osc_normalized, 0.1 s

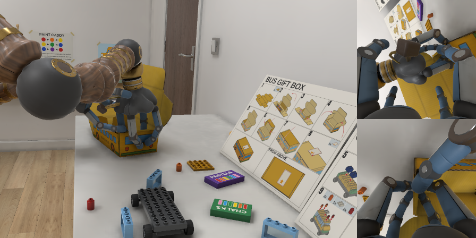R 668 -187 41, 21 4 -98, 66 73 18, 12, tips 0 -22 175, 14 0 174, 2 10 175, -20 -3 174. L 625 -162 165, 84 -51 -20, -37 -25 -90, 165, tips 0 83 182, 102 0 179, 0 -102 179, -102 0 179. Base. Camera 190 -1131 371, 53 82 -23, 84 -53 6

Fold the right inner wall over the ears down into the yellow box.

[0.000, 0.000, 0.000, 0.000, 0.000, 0.000, 1.00, 0.000, 0.027, -0.019, -0.038, 0.000, -0.028, 0.000, -0.041, -0.034, 0.038, 0.000, -0.025, 0.002, 0.000, 0.039, 0.000, 0.000, 0.000, -1.00, 0.000, 0.000, 0.000, 0.000, 0.000, 0.000, 0.000, 0.000, 0.000, 0.000, 0.000, 0.000, 0.000, 0.000, 0.000]
